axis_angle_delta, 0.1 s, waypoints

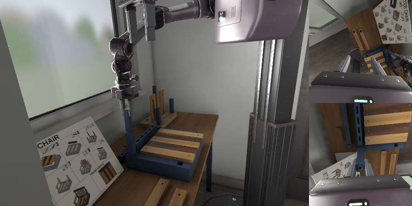R 558 -85 280, 0 0 -100, -82 57 0, 24. L 503 239 576, 0 -1 -100, 43 -90 1, 63. Base. Camera 559 696 546, -15 -95 -29, -98 18 -7

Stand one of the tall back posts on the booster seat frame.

right position: 0.0 0.0 0.0; rotation: -0.35 0.67 -0.66 0.8; gripper: 0.0
left position: 0.0 0.1 0.0
base: 0.0 0.0 0.0
